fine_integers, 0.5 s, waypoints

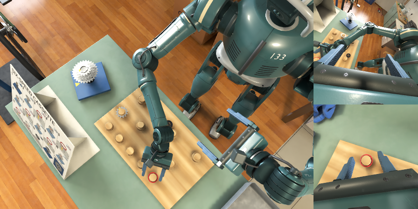R 632 -44 74, 63 24 -74, 36 -93 1, 62. L 443 33 449, -26 -81 -53, -95 11 30, 110. Base. Camera 665 -16 1084, -27 -18 -95, -61 80 2
63197,-4356,7390,-27730,-5187,-10648,6173,44300,3309,44864,15738,-15006,5280,11000,0,0,0

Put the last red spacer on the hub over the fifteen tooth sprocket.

63326,-3875,6352,-27479,-5563,-10664,6173,44286,3301,44890,15733,-15002,5281,11000,0,0,0
